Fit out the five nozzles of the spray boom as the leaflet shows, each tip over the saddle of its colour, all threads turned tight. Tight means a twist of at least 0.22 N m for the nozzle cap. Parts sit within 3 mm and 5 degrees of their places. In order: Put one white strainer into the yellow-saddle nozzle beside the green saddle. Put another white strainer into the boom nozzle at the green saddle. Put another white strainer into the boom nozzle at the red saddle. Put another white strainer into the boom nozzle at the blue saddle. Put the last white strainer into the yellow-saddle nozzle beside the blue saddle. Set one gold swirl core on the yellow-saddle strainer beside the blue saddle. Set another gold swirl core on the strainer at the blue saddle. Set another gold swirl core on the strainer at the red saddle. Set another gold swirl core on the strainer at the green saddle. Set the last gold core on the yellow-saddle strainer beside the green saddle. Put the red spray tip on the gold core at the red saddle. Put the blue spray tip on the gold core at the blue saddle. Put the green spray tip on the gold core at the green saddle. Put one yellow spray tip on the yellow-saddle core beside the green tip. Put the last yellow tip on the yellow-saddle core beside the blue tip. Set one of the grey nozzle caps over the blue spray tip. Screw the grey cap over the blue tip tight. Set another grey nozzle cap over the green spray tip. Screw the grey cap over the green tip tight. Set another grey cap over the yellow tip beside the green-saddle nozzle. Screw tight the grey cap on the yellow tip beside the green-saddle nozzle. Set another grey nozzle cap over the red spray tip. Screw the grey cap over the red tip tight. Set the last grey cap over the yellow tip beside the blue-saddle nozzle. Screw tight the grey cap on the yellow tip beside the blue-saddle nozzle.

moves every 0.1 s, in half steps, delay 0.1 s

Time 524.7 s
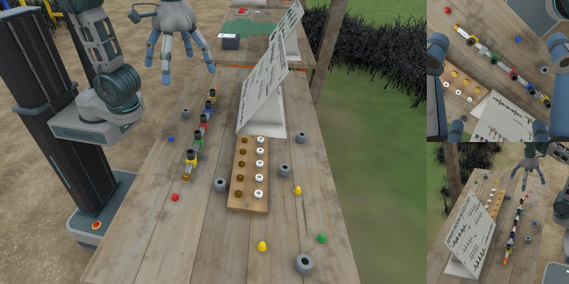C541 R474573412500600500524500597160t500407658i593500658m500593658r407500658e409532434

hold
R500494500
R500480500e500482500
R500464500e500464500
R500452500e500454500
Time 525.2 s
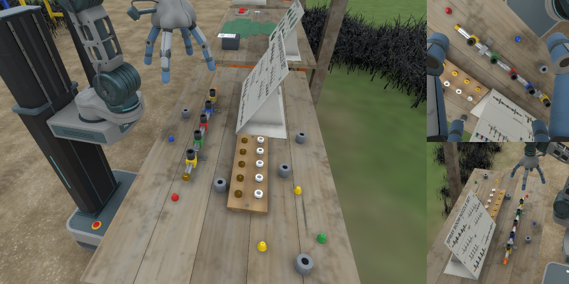C541 R474569412500600500524500597160t500407658i593500658m500593658r407500658e410529434

R500450500e501456499
R500452500e501456499
R500464500e499456501
R500482500e496468501
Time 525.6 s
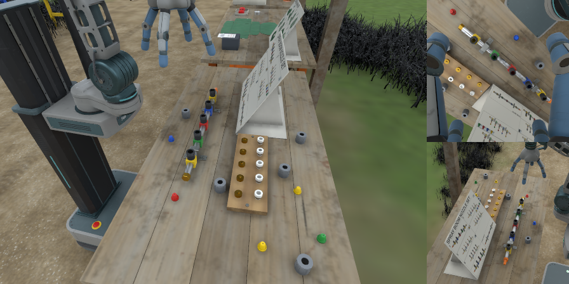C541 R474560412500600500524500597160t500407658i593500658m500593658r407500658e410519434

hold
hold
hold
hold
